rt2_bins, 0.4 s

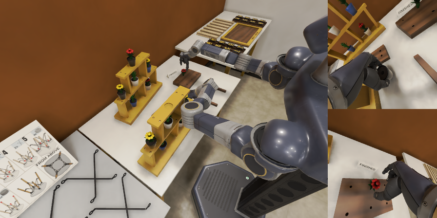R 678 -468 115, 0 0 -100, 87 -50 0, 45, tips 15 6 125, 15 87 126, 7 44 74, -10 40 66, -22 39 59. L 489 -201 46, 0 0 -100, -100 0 0, 25, tips 15 -17 124, 15 -71 125, 6 -44 68, -10 -40 61, -21 -40 55. Base. Camera 202 530 846, 37 -55 -74, -84 -54 -2

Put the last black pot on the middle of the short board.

0 128 128 128 128 128 128 136 128 128 128 128 128 128 128 128 128 128 128 128 128 128 128 128 128 186 128 128 128 227 128 128 128 128 128 128 128 128 125 128 128 127 128 128 126 128 128 128
